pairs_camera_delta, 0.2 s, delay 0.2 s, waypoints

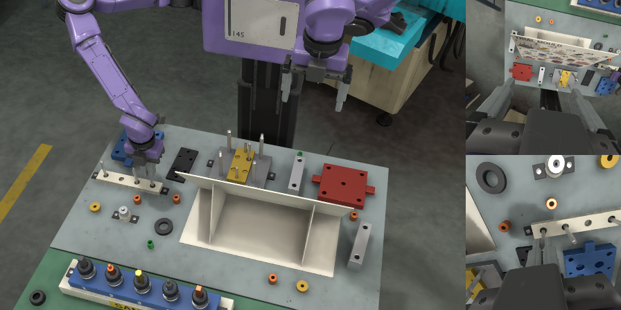R -237 46 1355, 0 64 77, -97 -19 16, 6. L 156 -112 932, 0 64 77, -97 -20 17, 94. Base. Camera 1975, 0 -64 -77

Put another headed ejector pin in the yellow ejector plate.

R: position x=+62 y=-43 z=-53 rotation rx=-0.2 ry=+0.0 rz=+0.0 grip=-6 | L: position x=+1 y=-1 z=+0 | base forward=+0 left=+0 turn_left=-0.1
